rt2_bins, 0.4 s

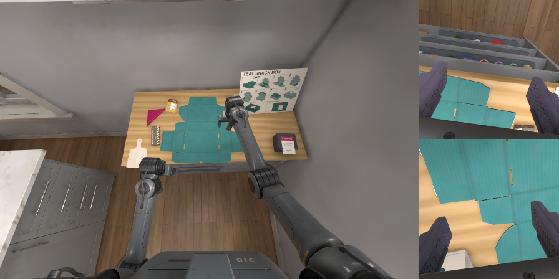R 607 -112 155, 0 0 -100, 0 100 0, 94. L 318 231 153, 0 0 -100, 0 100 0, 94. Base. Head 0 69. Camera 216 0 912, 36 0 -93, 0 -100 0

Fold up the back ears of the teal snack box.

0 128 128 128 128 128 128 0 128 128 128 128 128 128 0 135 157 124 128 128
